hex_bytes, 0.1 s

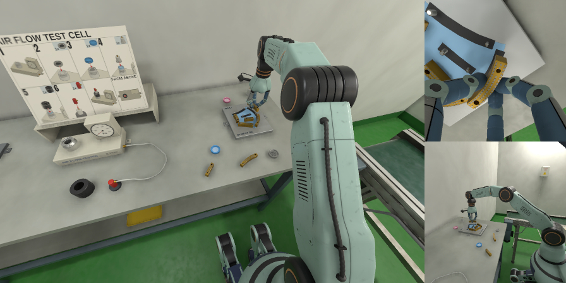R 207 487 609, 0 100 0, 82 0 57, 6, tips 0 -19 146, 5 4 145, -6 4 145. Base. Head -14 52. Camera 1364, 0 79 62, 100 0 0

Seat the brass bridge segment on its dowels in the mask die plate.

7FB80B82A8267FA7E6FA5800800800800800800800800800800800800800800
